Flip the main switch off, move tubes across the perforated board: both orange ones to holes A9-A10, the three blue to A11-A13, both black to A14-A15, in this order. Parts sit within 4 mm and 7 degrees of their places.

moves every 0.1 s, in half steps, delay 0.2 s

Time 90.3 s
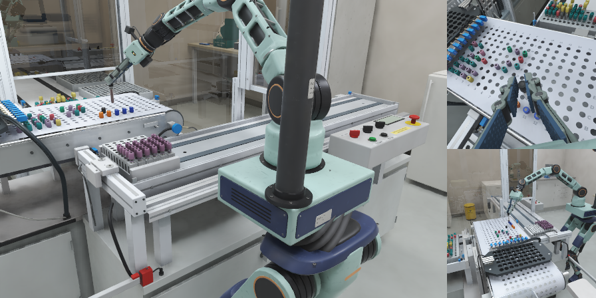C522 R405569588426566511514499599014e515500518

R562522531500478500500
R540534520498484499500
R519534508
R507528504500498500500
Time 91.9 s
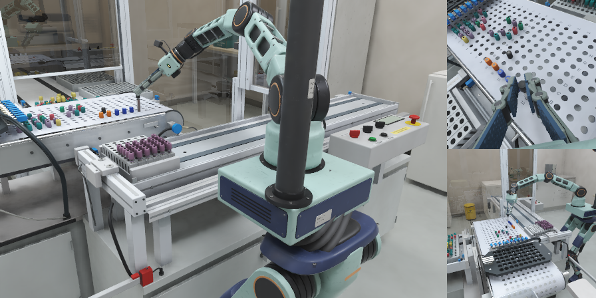C522 R422584597424565495492499600014e522516529

R502546501
R502532501
R500518500
hold
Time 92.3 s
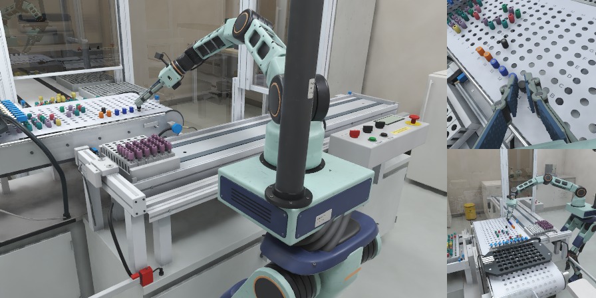C522 R422594597424564495493499600014e522521531

R500502500
hold
hold
R500502500500500500512
hold
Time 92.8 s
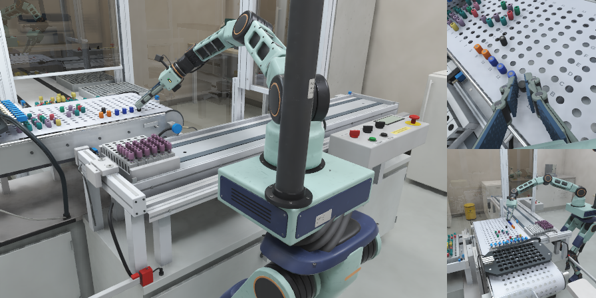C522 R422594597424564495493499600014e522521531

hold
hold
R500490500
R500478500
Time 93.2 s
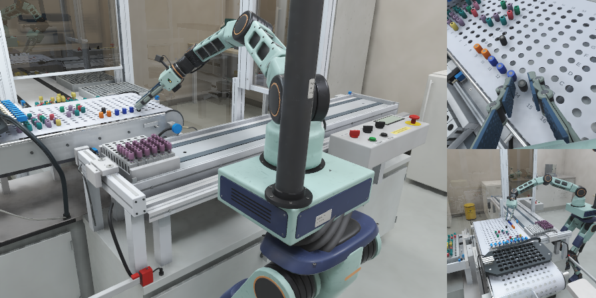C522 R422595597424564495493499600026e522521531

R492462498500502500500
R481448494500504500500
R458456487499510502500
R429480479499518502500
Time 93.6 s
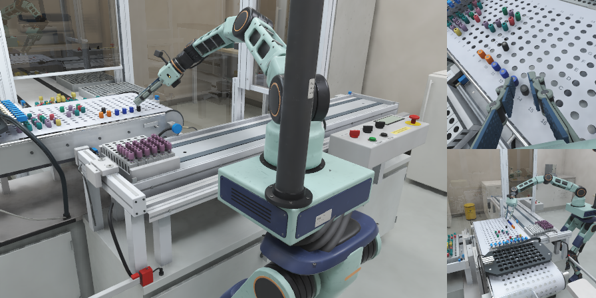C522 R421589597424564496494499600026e522519530

R411502471499520504500
R407508470501522504500
R420508476501520504500
R431506479499516502500
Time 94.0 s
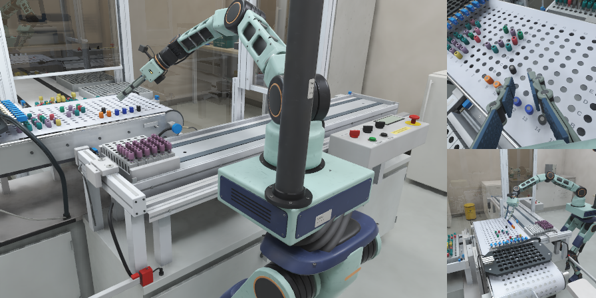C522 R403586591422563506508500600026e514512525

R448504484499514502500
R464502489501510502500
R481500494
R492500498500502500500
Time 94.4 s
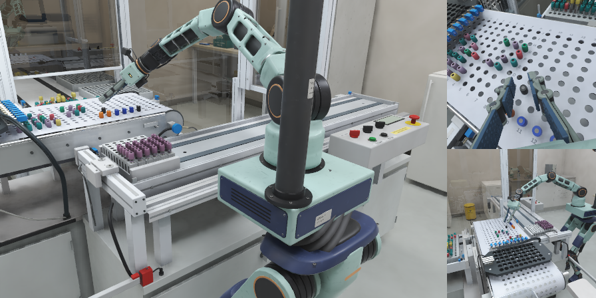C522 R391587588423562514518500598026e506512522

hold
hold
hold
R500512500
R500522500
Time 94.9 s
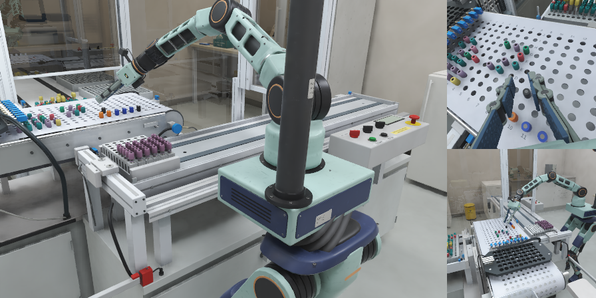C522 R391587587423562515519500598026e506512521

R502532501
R502532501e496516505
R502528501
R500520500
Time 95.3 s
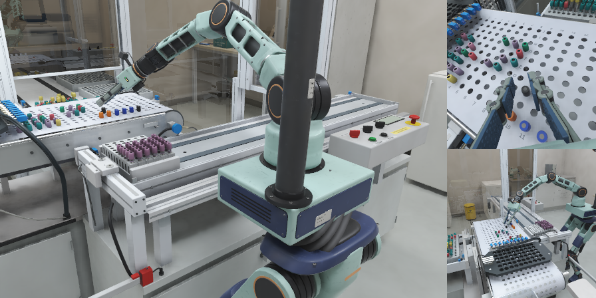C522 R391592587423562515519500598026e505515522

hold
R500502500
hold
R500500500500500500484
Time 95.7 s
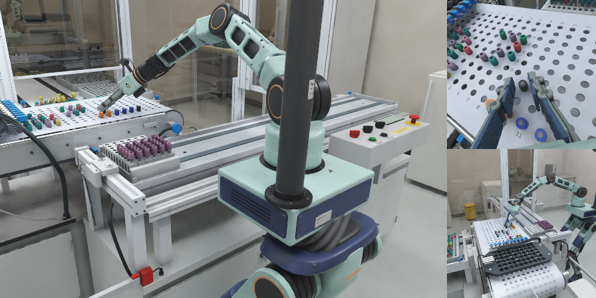C522 R391595587423562515519500598026e505516523

hold
hold
hold
hold
